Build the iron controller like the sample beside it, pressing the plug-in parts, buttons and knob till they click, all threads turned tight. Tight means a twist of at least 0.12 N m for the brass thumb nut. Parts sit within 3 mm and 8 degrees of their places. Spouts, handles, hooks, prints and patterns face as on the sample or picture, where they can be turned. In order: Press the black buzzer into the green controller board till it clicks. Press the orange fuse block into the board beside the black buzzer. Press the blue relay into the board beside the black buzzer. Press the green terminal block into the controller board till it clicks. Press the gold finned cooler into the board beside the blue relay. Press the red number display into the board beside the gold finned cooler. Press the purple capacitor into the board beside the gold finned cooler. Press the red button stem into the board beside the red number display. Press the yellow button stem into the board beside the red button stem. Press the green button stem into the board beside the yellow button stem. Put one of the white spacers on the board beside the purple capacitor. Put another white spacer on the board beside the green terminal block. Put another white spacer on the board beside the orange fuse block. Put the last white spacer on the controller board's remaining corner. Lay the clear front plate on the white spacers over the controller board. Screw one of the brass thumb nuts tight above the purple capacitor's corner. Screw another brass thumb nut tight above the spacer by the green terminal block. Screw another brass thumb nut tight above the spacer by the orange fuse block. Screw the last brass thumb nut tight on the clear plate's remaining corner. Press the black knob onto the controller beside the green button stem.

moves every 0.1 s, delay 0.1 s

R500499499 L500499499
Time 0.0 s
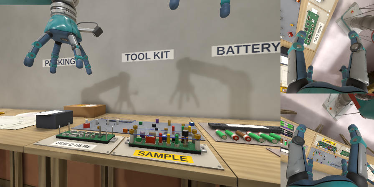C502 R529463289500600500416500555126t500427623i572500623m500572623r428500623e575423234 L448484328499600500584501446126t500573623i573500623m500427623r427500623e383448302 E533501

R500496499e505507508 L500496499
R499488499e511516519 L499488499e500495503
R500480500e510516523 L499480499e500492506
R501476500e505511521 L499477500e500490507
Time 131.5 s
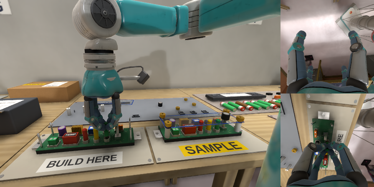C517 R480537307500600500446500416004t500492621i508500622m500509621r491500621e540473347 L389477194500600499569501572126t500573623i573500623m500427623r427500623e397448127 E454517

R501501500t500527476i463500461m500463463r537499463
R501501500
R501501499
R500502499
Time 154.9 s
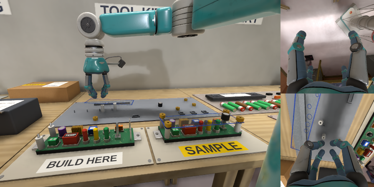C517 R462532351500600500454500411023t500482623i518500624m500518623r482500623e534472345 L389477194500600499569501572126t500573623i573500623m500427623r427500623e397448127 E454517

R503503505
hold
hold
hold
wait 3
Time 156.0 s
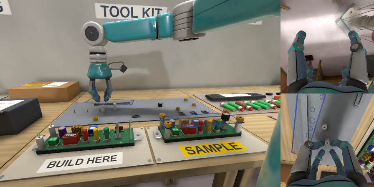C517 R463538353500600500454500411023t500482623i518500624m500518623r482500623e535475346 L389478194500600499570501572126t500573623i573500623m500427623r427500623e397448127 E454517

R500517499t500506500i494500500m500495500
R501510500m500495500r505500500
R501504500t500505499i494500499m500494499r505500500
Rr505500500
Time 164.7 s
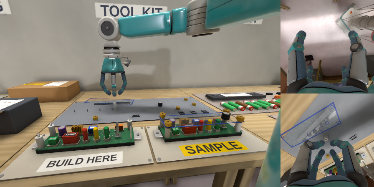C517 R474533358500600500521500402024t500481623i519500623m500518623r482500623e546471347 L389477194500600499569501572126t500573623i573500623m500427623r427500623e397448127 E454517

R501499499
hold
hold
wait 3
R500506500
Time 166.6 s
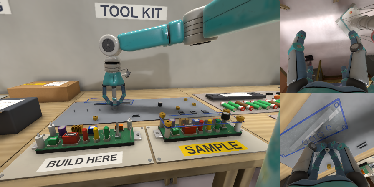C517 R474544358500600500521500402007t500490622i510500622m500510622r490500622e544477347 L389477194500600499569501572126t500573623i573500623m500427623r427500623e397448127 E454517

hold
R501491500
R501483499
R502473496500497500500
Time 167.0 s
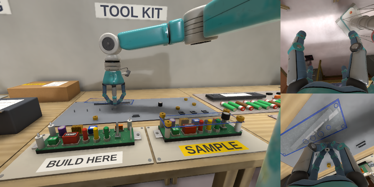C517 R474542358500600500521500402007t500490622i510500622m500510622r490500622e545477347 L389477194500600499569501572126t500573623i573500623m500427623r427500623e397448127 E454517

R505467490500494500500
R509468477500490500500
R514475464500487500500e517483500 Le500500500
R517485457500484500500e518487500
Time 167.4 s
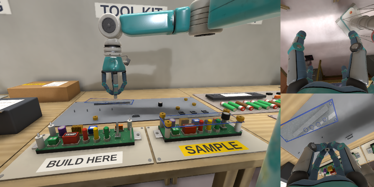C517 R476530351500600500532500405007t500490622i510500622m500510622r490500622e548471347 L389477194500600499569501572126t500573623i573500623m500427623r427500623e397448127 E454517

R519494454500482500500t500511493i484500490m500483490r517500490e515493500 Le500500500
R519499453500482500500t500512492i483500489m500482489r518500489
R518500453500482499500
R517498454500483500500t500513493i482500489
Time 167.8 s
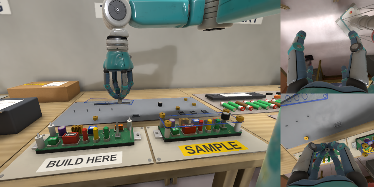C517 R484528331500600500556501417006t500491622i510500622m500510622r490500622e555467347 L389477194500600499569501572126t500573623i573500623m500427623r427500623e397449127 E454517

R518500454500485500500t500512493m500481488r519500489
R517503458500488500500
R514505465499492499500
R509507477499496499500
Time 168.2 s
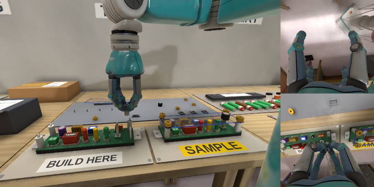C517 R492529313499600501572501431006t500491622i510500622m500510622r490500622e556467347 L389477194500600499569501572126t500573623i573500623m500427623r427500623e397448127 E454517

R505509488
R502506495
R501501498
hold
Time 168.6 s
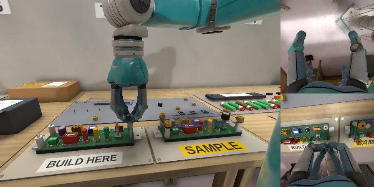C517 R494532308500600500574500432006t500491622i510500622m500510622r490500622e554469347 L389477194500600499569501572126t500573623i573500623m500427623r427500623e397449127 E454517

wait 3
R500499500
R500499501
hold
hold
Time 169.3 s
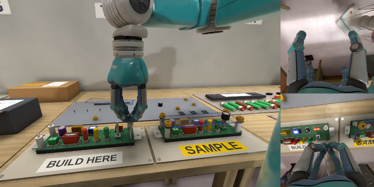C517 R494532308500600500574500432006t500491622i510500622m500510622r490500622e554469348 L389477194500600499569501572126t500573623i573500623m500427623r427500623e397448127 E454517

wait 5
R500500499
R500502499
R500503499
R501504500
R501504500e500500500
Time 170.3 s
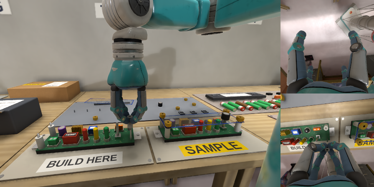C517 R493533308500600500574500432006t500491622i510500622m500510622r490500622e554470348 L389477194500600499569501572126t500573623i573500623m500427623r427500623e397448127 E454517

R500504500e499500500
R500504499i482499489r519499488
R501504499
R500503500
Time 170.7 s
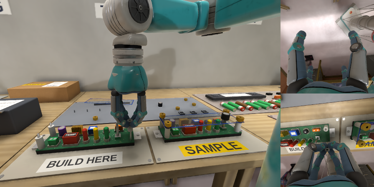C517 R494535308500600500574500432006t500491622i510500622m500510622r490500622e553471348 L389477194500600499569501572126t500573623i573500623m500427623r427500623e397449127 E454517

R500504500
R500504500
R500504500
R500504500
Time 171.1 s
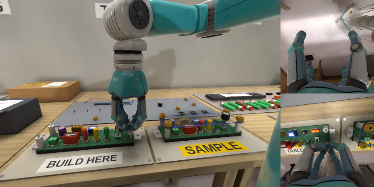C517 R494537308500600500574500432006t500491622i510500622m500510622r490500622e553472348 L389477194500600499569501572126t500573623i573500623m500427623r427500623e397448127 E454517

R500504499
R500504499
R500504500
R500504500
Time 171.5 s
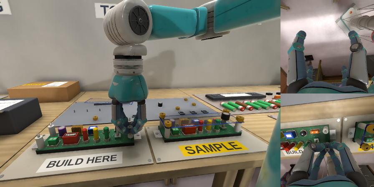C517 R494540308500600500574500432006t500491622i510500622m500510622r490500622e553473348 L389477194500600499569501572126t500573623i573500623m500427623r427500623e397448127 E454517

R500504499
R500504499
R500503500
Rt500514492i480499487m500479486r521499486
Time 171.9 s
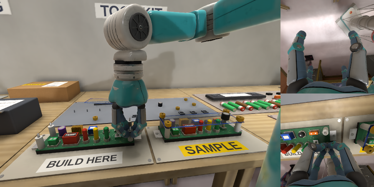C517 R493542308500600500574500432006t500491622i510500622m500510622r490500622e553475348 L389477194500600499569501572126t500573623i573500623m500427623r427500623e397448127 E454517

Rt500514491i479499486m500478485r522499485
Ri479499486r522499485
Ri479499486r522499485
R500499500
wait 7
Rt500510494i485499491m500484490r516499490
Rt500503499i495500498m500495498r505500498
Rt500499500i501500500m500501500r499500500
Rt500498500i502500500m500502500r498500500
Rt500497500i503500500m500503500r497500500
Rt500496500i504500500m500503500r496500500
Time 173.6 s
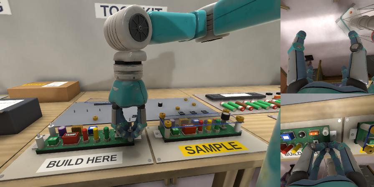C517 R493542308500600500574500432010t500489623i512500623m500512623r489500623e553475348 L389477194500600499569501572126t500573623i573500623m500427623r427500623e397449127 E454517

Rm500503500
hold
R501498499t500498500i502500500m500502500r498500500
Rt500498500i502500500r498500500
R501497500t500498500
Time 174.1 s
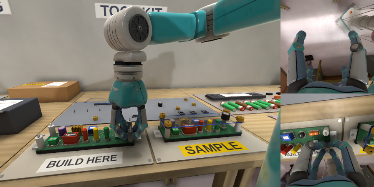C517 R493542308500600500574500432017t500485623i515500623m500516623r485500623e553475348 L389477194500600499569501572126t500573623i573500623m500427623r427500623e397449127 E454517

R501492500m500501501r498500501
R500485502t500499501i501500501
R497477510
R492473519500501501500t500494500i506500500m500506500r494500500
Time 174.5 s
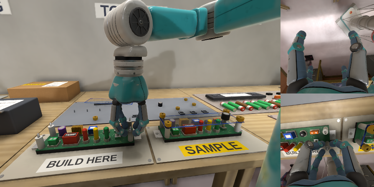C517 R494539308500600500574500432020t500483623i517500623m500517623r483500623e553473348 L389477194500600499569501572126t500573623i573500623m500427623r427500623e397448127 E454517

R486479531500502500500t500486500i514500500m500514500r486500500
R482487541500503500500t500478500i522500500m500522500r479500500
R480493546500503500500t500474500i527500500m500527500r474500500
R480497546500503500500t500473500i529500500m500529500r471500500
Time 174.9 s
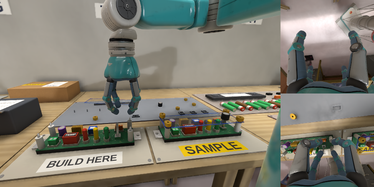C517 R488531321500600500572500430043t500471623i528500623m500527624r472500623e555468347 L389477194500600499569501572126t500573623i573500623m500427623r427500623e397448127 E454517

R480498545500503500500t500478500i524500500m500524500r476500500
R480499545501504500500m500516499r484500499
R480498546501504501500e484502500
R480498546500503501500m500503499e481501500
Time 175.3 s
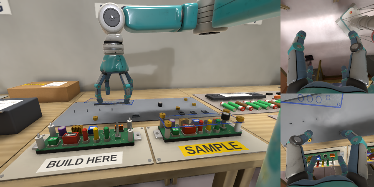C517 R479530342500600500568500427100t500443624i556500624m500556624r444500624e551470348 L389477194500600499569501572126t500573623i573500623m500427623r427500623e397448127 E454517

R480499546500503500500
R481500544501503500500
R482501541501503501500
R485503535
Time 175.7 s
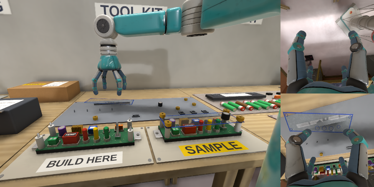C517 R470530362500600500565499424105t500441624i559500624m500559623r441500623e541471347 L389477194500600499569501572126t500573623i573500623m500427623r427500623e397448127 E454517

R491507522
R496508511501501500500
R499505504
hold
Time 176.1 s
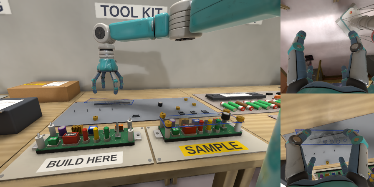C517 R465533373500600500563500422105t500441624i559500624m500559623r441500623e532475345 L389477194500600499569501572126t500573623i573500623m500427623r427500623e397448127 E454517

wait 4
R501498499
hold
hold
hold
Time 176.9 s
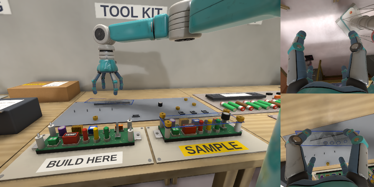C517 R465534373500600500563500422105t500441624i559500624m500559623r441500623e532475345 L389477194500600499569501572126t500573623i573500623m500427623r427500623e397448127 E454517

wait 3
R501506500
R501514500
R500522500
R500525500
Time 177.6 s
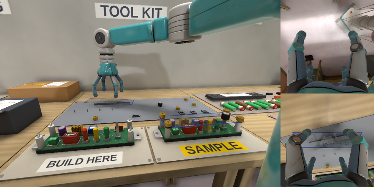C517 R465538373500600500563500422105t500441624i559500624m500559623r441500623e532476345 L389477194500600499570501572126t500573623i573500623m500427623r427500623e397448127 E454517

R500521500
R501514500
R501508500
R501506500e497500500
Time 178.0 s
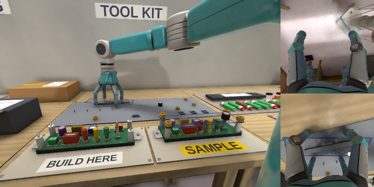C517 R465547373500600500563500422105t500441624i559500624m500559623r441500623e531481344 L389477194500600499569501572126t500573623i573500623m500427623r427500623e397448127 E454517

R500503499
R500500499
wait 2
R501497500
R501495500i499500499
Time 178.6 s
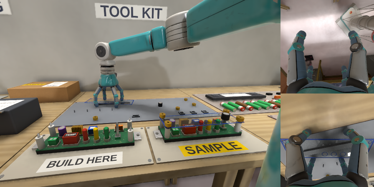C517 R465548373500600500563500422105t500441624i560500623m500559623r441500623e530481344 L389477194500600499569501572126t500573623i573500623m500427623r427500623e397449127 E454517

hold
R500497499
Rt500504499i496500500m500495500r505500500
Rt500511499i494500500m500489500r511500500
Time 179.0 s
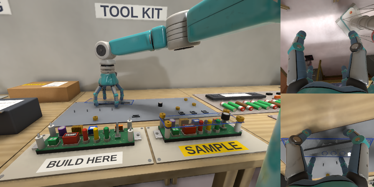C517 R465547373500600500563500422105t500441624i558500623m500559623r441500623e531481344 L389477194500600499569501572126t500573623i573500623m500427623r427500623e397448127 E454517

Ri494500500m500489500r506500500
Rt500507500i494500500m500495500r506500500
Rt500494500i498500500m500499500r501500500
Rt500498501i493500501m500494500r508500500
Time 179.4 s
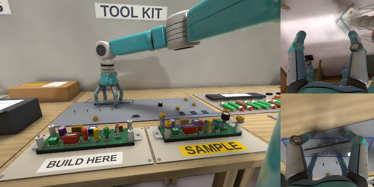C517 R465547373500600500563500422088t500450623i552500623m500551623r448500623e531481344 L389477194500600499569501572126t500573623i573500623m500427623r427500623e397448127 E454517

Rt500503501i489500501m500488500r513500500
Ri488500500r512500500
hold
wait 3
R501495499
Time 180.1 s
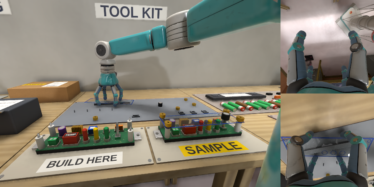C517 R465547373500600500563500422087t500448624i551500623m500549623r452500623e531481344 L389477194500600499569501572126t500573623i573500623m500427623r427500623e397448127 E454517

R501490499
R500484499500499500500
R500478497
R501471490500498500500
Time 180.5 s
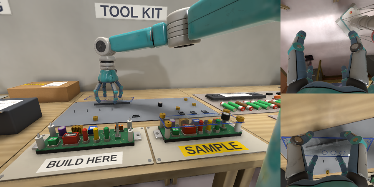C517 R465543373500600500564500423087t500448624i551500623m500549623r452500623e531479344 L389477194500600499569501572126t500573623i573500623m500427623r427500623e397448127 E454517

R502468480500497500500
R503474469500497500500
R503483461500496500500
R503491458500495500500
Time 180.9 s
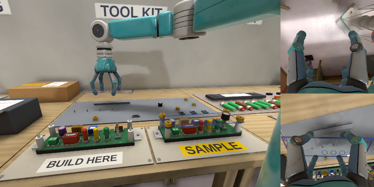C517 R465532362500600500567500425087t500448624i551500623m500549623r452500623e536474346 L389477194500600499569501572126t500573623i573500623m500427623r427500623e397449127 E454517

R503496457500495500500e508493502
R503499456499495500500 Le500500500
R503499456499494499500
R503498457500495500500
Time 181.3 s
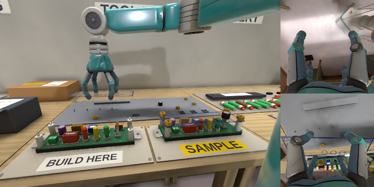C517 R467530344500600500572500431087t500448624i551500623m500549623r452500623e539470346 L389477194500600499570501572126t500573623i573500623m500427623r427500623e397449127 E454517

R504500456500495500500
R503499456500495500500
R503499457500495500500
R503501459499496500500
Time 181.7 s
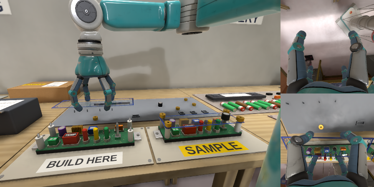C517 R468531324500600501578500437087t500448624i551500623m500549623r452500623e538470346 L389477194500600499569501572126t500573623i573500623m500427623r427500623e397449127 E454517

R502504462
R501507473500499500500
R501509486m501491500
R501505494m501491500
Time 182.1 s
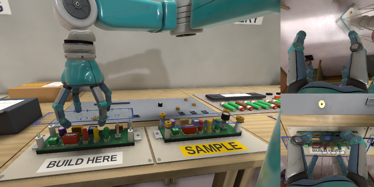C517 R469534311500600500580501439087t500448624i551500623m500549623r452500623e533472345 L389477194500600499569501572126t500573623i573500623m500427623r427500623e397449127 E454517

R501501499m501491500
Rm501490500
Rm502490500
Rm502491500
Rm502491500
Rm502491500
Rm502490500
Rm502490499
Rm502491499
Rm502491499
Rm502491500
R501499499500499500500m502491500r508500500
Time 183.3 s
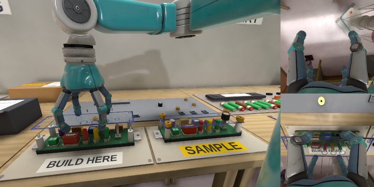C517 R469535310500600500580500439087t500448624i551500623m500549623r452500623e532473345 L389477194500600499569501572126t500573623i573500623m500427623r427500623e397449127 E454517

R501500498m502491500
R500501498m502490500
R500502499m502490500
R501503500m502491500
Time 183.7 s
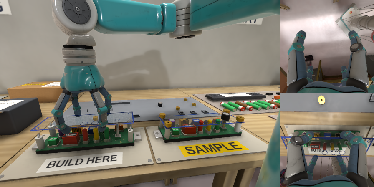C517 R469535310500600500580500440087t500448624i550500623m500549623r452500623e532473345 L389477194500600499569501572126t500573623i573500623m500427623r427500623e397449127 E454517

R501504500m502491499
R500504499m502491499
R500503499m502491499
R501503499m502491500
